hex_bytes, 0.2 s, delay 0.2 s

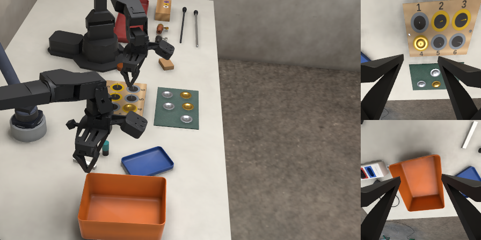R -128 738 740, -3 100 -6, 15 7 99, 66. L -69 779 1138, -2 100 -1, 14 1 99, 55. Camera 913, 6 63 77, 100 -10 0

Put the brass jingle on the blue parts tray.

80079B8007FA8038090008048039287F67FD7F629F
